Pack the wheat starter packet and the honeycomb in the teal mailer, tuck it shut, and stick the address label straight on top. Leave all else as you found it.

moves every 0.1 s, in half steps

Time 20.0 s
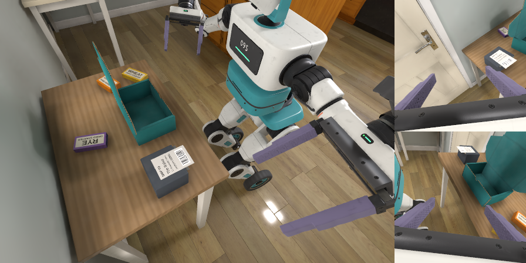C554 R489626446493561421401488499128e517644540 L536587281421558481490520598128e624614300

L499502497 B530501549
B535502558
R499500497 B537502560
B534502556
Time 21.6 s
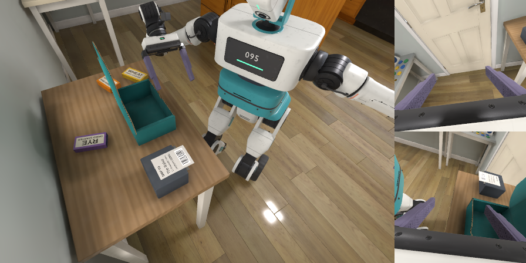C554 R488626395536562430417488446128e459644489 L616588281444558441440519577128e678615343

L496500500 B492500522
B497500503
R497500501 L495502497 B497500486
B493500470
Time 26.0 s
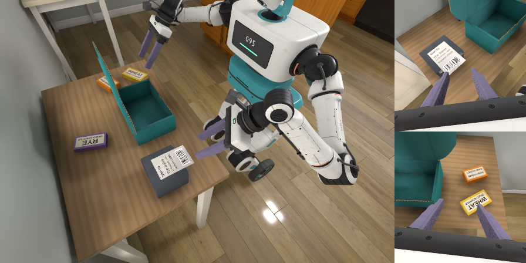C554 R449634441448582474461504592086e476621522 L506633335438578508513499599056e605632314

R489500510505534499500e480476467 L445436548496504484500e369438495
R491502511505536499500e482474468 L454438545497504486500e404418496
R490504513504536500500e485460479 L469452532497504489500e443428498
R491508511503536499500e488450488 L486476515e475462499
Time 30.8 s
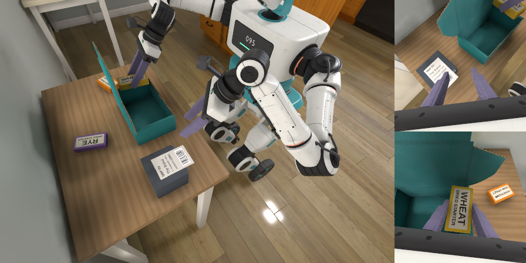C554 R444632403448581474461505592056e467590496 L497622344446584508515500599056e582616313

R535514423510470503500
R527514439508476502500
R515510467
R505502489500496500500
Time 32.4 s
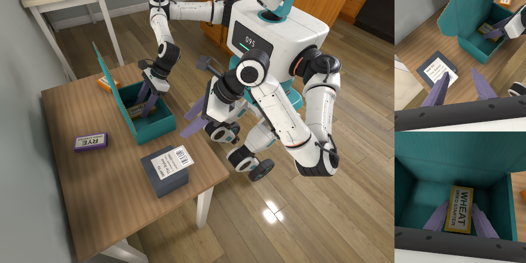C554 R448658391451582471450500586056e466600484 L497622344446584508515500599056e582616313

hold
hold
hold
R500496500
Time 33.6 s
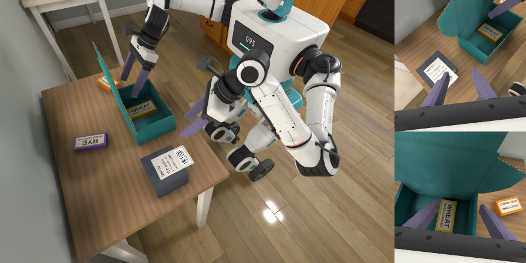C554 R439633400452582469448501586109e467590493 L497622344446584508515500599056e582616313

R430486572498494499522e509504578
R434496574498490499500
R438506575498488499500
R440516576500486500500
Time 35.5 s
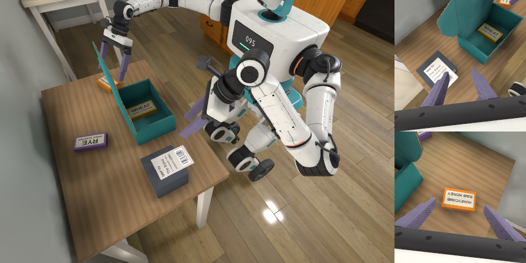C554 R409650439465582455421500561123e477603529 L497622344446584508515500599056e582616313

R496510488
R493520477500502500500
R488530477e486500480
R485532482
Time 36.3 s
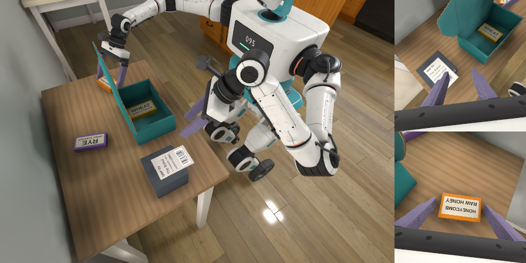C554 R405659432465582455421500562123e474605523 L497622344446584508515500599056e582616313

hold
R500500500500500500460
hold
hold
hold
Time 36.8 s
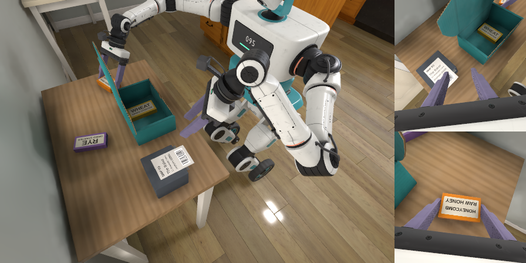C554 R405659432465582455421500562095e474605523 L497622344446584508515500599056e582616313

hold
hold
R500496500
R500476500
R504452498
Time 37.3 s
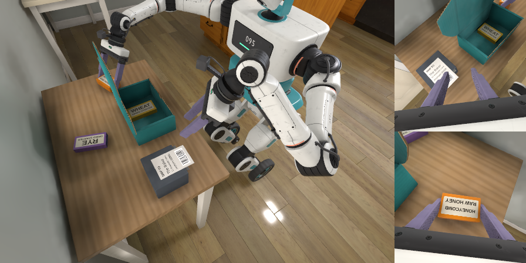C554 R405656432465582455421500562095e474604523 L497622344446584508515500599056e582616313

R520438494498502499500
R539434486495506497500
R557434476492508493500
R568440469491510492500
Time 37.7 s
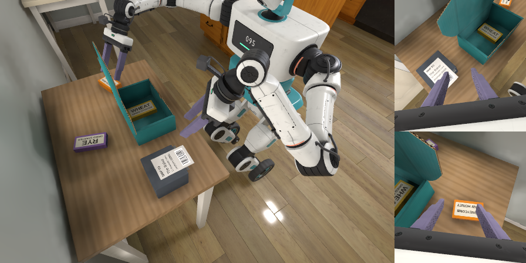C554 R415642428465581453424505565083e474601524 L497622344446584508515500599056e582616313

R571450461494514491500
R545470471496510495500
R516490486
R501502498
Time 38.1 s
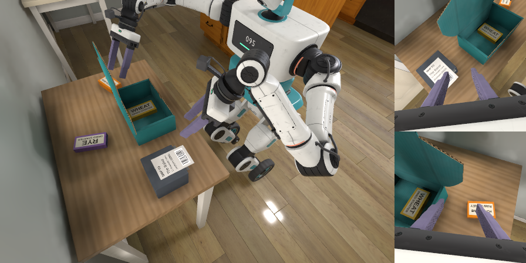C554 R422636424464581453429509569083e474598523 L497622344446584508515500599056e582616313

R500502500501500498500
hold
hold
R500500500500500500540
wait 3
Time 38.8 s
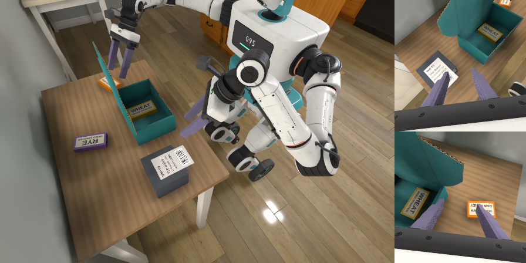C554 R423636424465581453429509570091e474598523 L497622344446584508515500599056e582616313

hold
hold
hold
hold
R497502505
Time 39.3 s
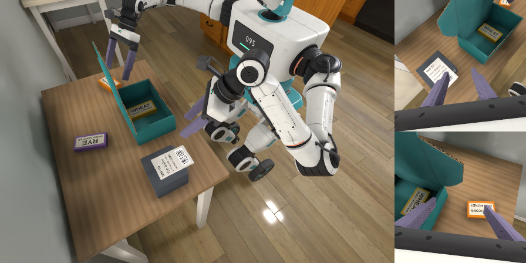C554 R423636424465581453429509570123e474598523 L497622344446584508515500599056e582616313

R486508519502498501500
R474520536504494500500
R461540544507492504500
R456556546508490507500
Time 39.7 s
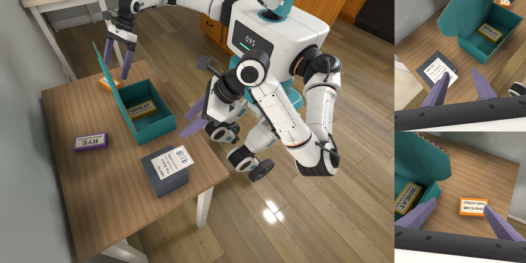C554 R417641430465582454426506567123e475600526 L497622344446584508515500599056e582616313

R460558539506492509500
R465550528505494508500
R472544504
R479542485
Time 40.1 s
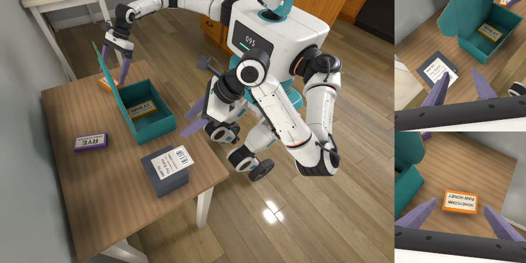C554 R409653436464582455423500563123e476604527 L497622344446584508515500599056e582616313

R483540478
R485534482
R492520490
R497504498
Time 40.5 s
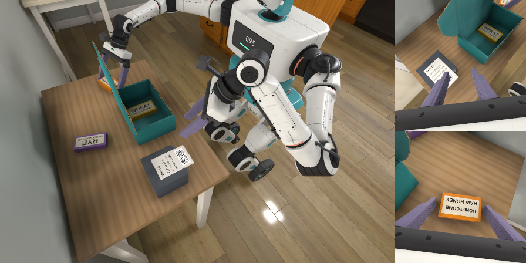C554 R406660432464582456423500563123e474606523 L497622344446584508515500599056e582616313

hold
R501498498500500500460
hold
R500500500
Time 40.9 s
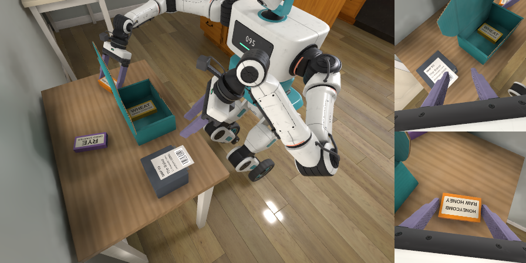C554 R406660432464582456423500563097e474606523 L497622344446584508515500599056e582616313

hold
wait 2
R500496500
R500476500
R504450498
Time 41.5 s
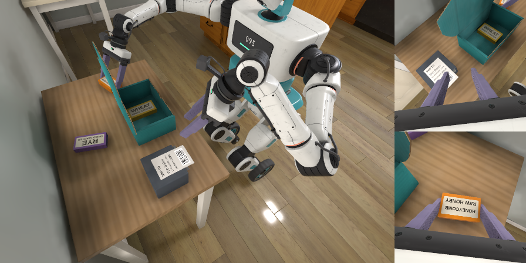C554 R406658432464582456423500564095e474606523 L497622344446584508515500599056e582616313

R518436490497502498500
R534432483496506495500e502474501
R551432475494508494500e499472497
R563436466494510494500e499476497
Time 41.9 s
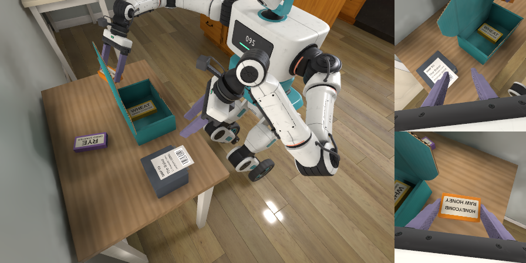C554 R415642427464582455426505567095e474599523 L497622344446584508515500599056e582616313

R568448457495514492500e493480484
R569456448495516492500e489476472
R567472440498518496500
R564482433503518499500
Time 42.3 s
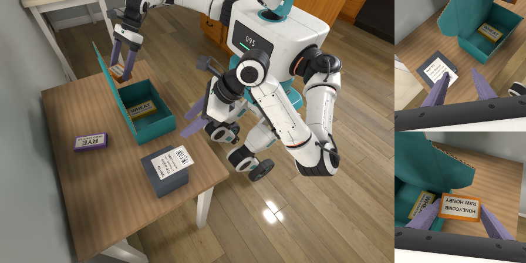C554 R428634417462582457434509575095e472596517 L497622344446584508515500599056e582616313

R560488429504518500500
R558490428505516503500
R557488429506514506500
R554484430505512508500
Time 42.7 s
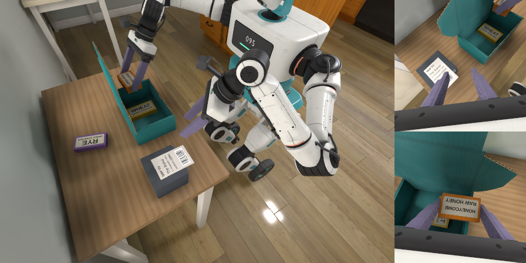C554 R441631402455583466444504583095e468590498 L497622344446584508515500599056e582616313

R545484441504510505500
R533486457502508504500
R518492478
hold
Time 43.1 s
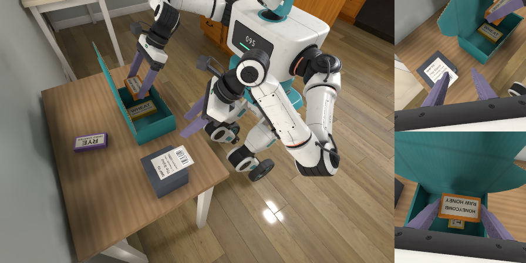C554 R449629392450582471449500586095e468587484 L497622344446584508515500599056e582616313

hold
hold
R500504500502500501500 L497498498500502500500
R498524499e499504497 L477490495500510500500e494480499
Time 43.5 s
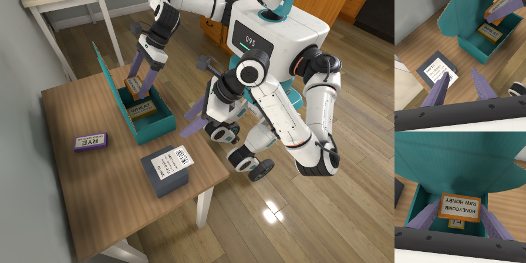C554 R449629392450582471449500586095e468587484 L496621343446584508516500599056e582616313

R497550498e497516501 L456480492500518500500e479468504
R497568498e495530501 L440472487501528498500
R496576500e495536501 L430470488499534497500
R498566499e495532504 L431474491496534495500
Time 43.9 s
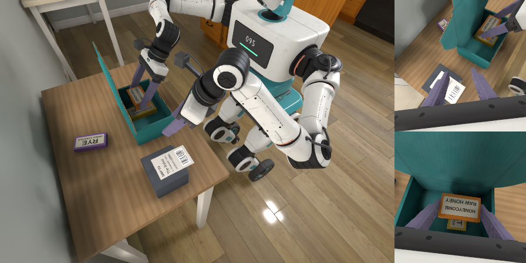C554 R448643391450582471449500586095e467592485 L484616341451585519535499594056e572609316

R498548499e497522501 L433478494494534494500
R500536500 L438484498492534493500
R500532500500500500512 L444490499491532492500
R500518500 L456496499491528492500
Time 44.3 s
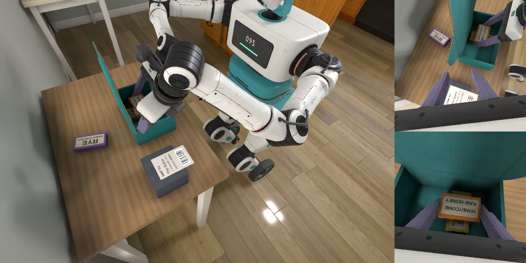C554 R448652391450582471449500586095e466597485 L471613340463589527558500581056e557597326

R500502500 L468498499494520494500
R502474501 L484500500496510495500
R502450501
R500426500 L500498500499500502500
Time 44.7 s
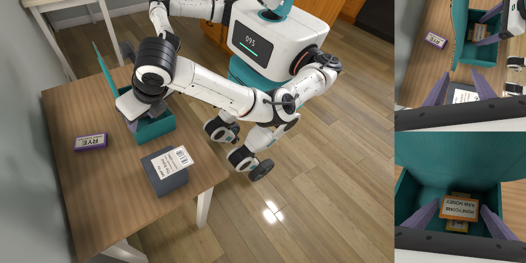C554 R448647391450582471449500586107e466595485 L466612341469591528566499575056e550590333

R496412502501498498460
R483418520503490499460
R467434539504480500460
R457454551505472499462
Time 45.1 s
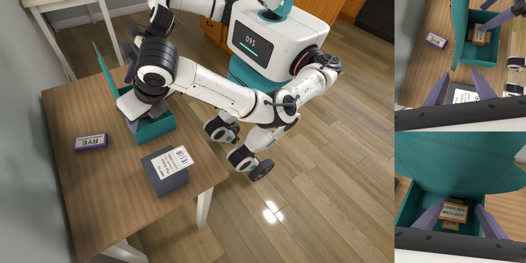C554 R444630396453582469443498582072e467588490 L466612340468591528566500575056e551590333

R458464554507468500500
R463468553507466500500
R467466546505464499500
R473464540505464499500
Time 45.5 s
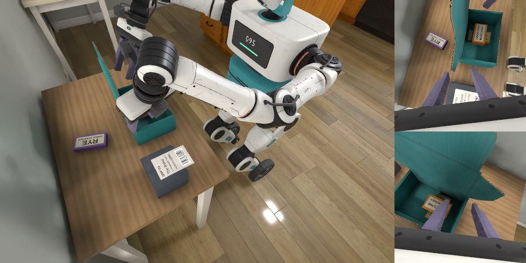C554 R436622407463584461423495564056e469589504 L466612340468591528566500575056e551591333

R478464536508466498500
R480464532508466498500
R482468529507466497500
R483472525505466496500
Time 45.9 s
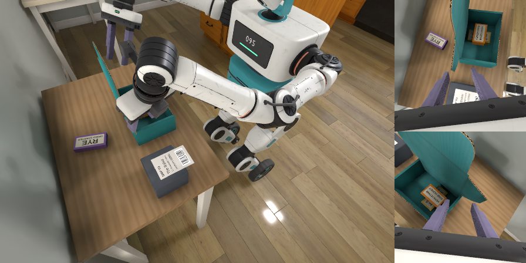C554 R431615414475587457409494542056e470588508 L466612340468591528566500575056e551591333

R484474518504464498500
R483478516505464499500
R482482515507466497500
R479488511505466496500
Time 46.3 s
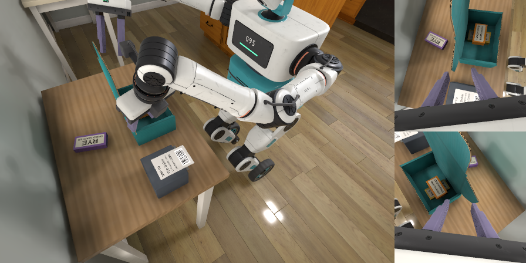C554 R428610418490589456401496515056e469586504 L466612340468591528566500575056e551591333

R477492507504466498500
R475500503504466498500
R473504502504466498500
R474508501504470498500
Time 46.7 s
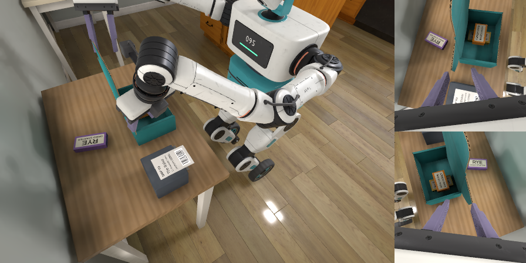C554 R422609419506590458401500486056e469583489 L466612340468591528566500575056e551591333

R479508499503478499500
R488506500500488500500
hold
hold
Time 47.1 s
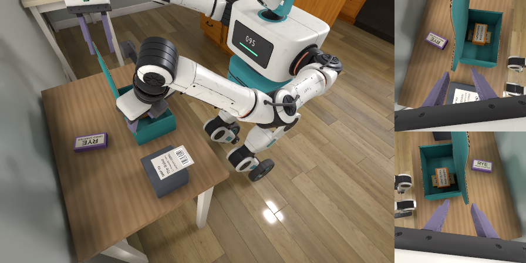C554 R420610419510590458403500478056e469582486 L466612340468591528566500575056e551591333

R499500502502502501500
R500504500 L498504499
R501512494 L495512504
R502522489 L493522508
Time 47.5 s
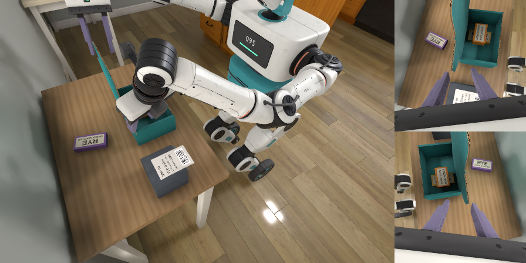C554 R420611419509591459402500478056e469583486 L466613341468591528566500575056e551591333

R501530487 L490530508
R504532486 L489532507
R504530486 L489530510
R503524488 L492526509
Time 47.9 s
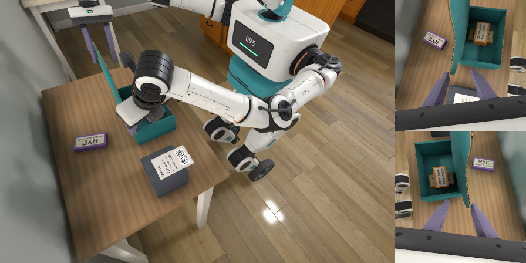C554 R420618416509591459402500478056e468586487 L464620343468591528566500575056e550595333

R501514494 L495516504
hold
R500500500
R500500500500500500460 L500498500500500500460
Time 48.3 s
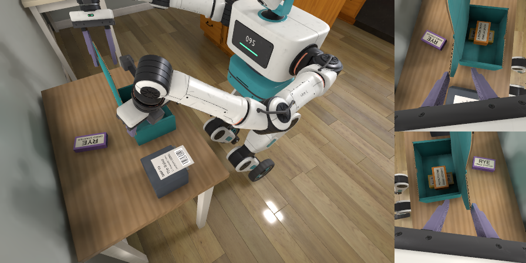C554 R421620415509591459402500478056e467588488 L463622343468591528566500575056e550597333

R500500500500500500460 L500500500500500500460
R500500500500500500460 L500500500500500500460
R500500500500500500460
R500500500500500500472 L500500500500500500460
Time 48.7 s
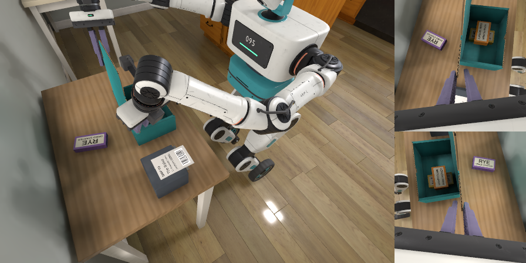C554 R420620415509591459402500479016e467588488 L463622343468591528566500575016e550597333

hold
hold
hold
L501500498500498500500
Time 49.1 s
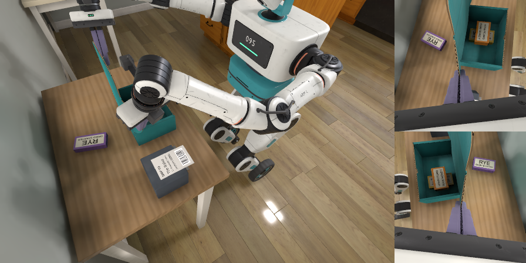C554 R421620415509591459402500478002e467588487 L463622344468590528567500575002e550597333

R502500504500510500500 L504500500500490500500
R509500505500520500500 L507500504500482500500
R513502506500528500500e501502548 L508500510500472500500
R517502503500534500500 L512500514500466500500
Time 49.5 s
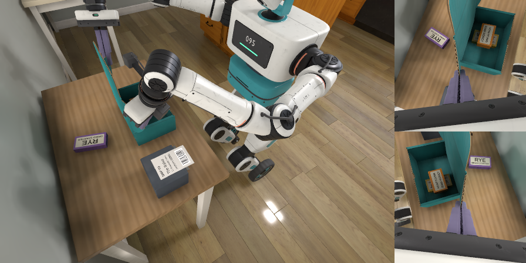C554 R423620415502590457400499493002e467588494 L464622346463590523554501584002e552599330

R520502503500538500500 L513500517500464500500
R520502503499538502500 L511500516499464502500
R521502501499536502500 L510500518499464502500
R522502499499536502500 L509500520499464502500
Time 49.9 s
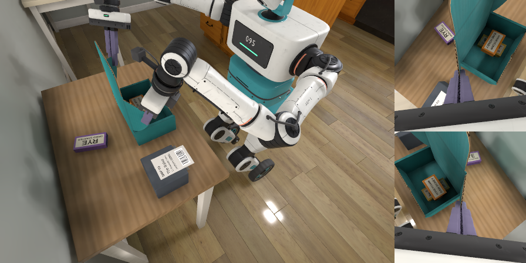C554 R428620415488589457402498522002e469589504 L467622350457590511529502596002e556603326

R520502498499538502500 L506502520501464503500
R521504496499536502500 L506502520501464503500
R521504496496536502500 L506502520500464504500
R522504495496536502500 L505502522500464504500
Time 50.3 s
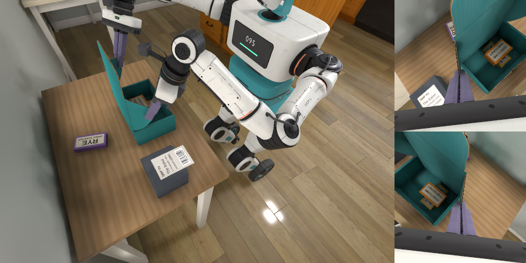C554 R432621414474588459412497548002e470589508 L468623354452588498502504600002e556604326

R520506494495536504500e501494498 L504504524499464506500e486508512
R521506492494534506500e502494501 L504506521499466509500
R520508494491534506500e502494501 L503506523498468511500
R520510494490532508500 L503508523498468511500e489494510
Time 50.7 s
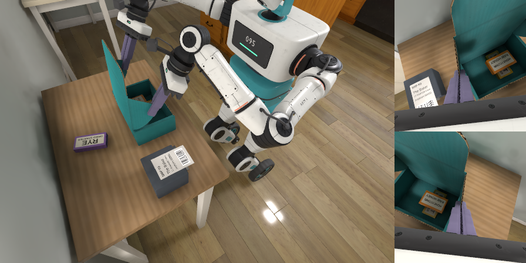C554 R437622412460584463429496570002e470588509 L469624359448584483476504597002e554606329

R520512494489530510500e499502497 L503512523498470515500e495490504
R520516494487530513500e498502496 L505514519497472517500e495496504
R521520496483526516500e499500497 L506516520495476520500e498498503
R522522499481520519500e499514506 L507520519493480524500e499496497
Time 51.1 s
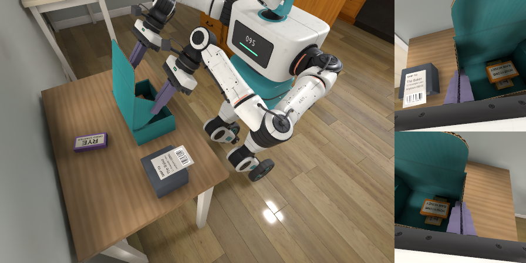C554 R441625411442573464445498584002e470588509 L470627363440573468456502590002e553605329

R520526503482514522500e498524511 L508524517491484527500e503494495
R517528503481510524500e499524509 L509526512488490528500e504492493
R512528503484506523500e499524506 L509524508488496523500e505490491
R510524503488502521500e499528506 L509522505490498520500e505488496
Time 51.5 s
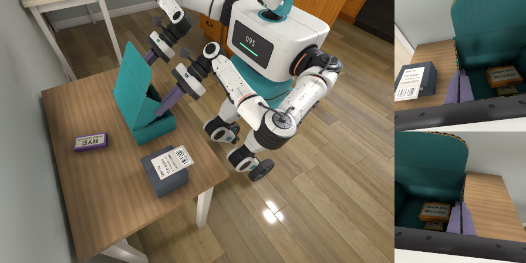C554 R444630412428555458451501587002e470593511 L471633366428555458450501587002e554604328

R507522504491500518500 L505520503490500517500e501490498
R505518503494500513500 L505516503493500512500e498496499
R504512500497500505500 L503508502497500505500e497500501
R502506501 Le499498502
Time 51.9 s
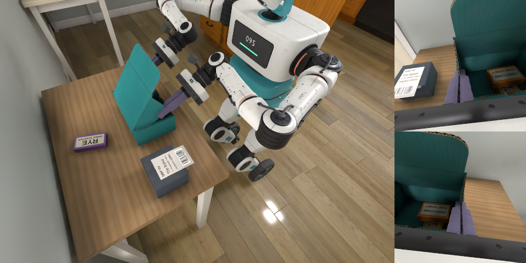C554 R446633413423546456451501587002e470598512 L472635366423546455450501586002e555603328

hold
hold
R500504500501500498514 L499502502
hold
hold
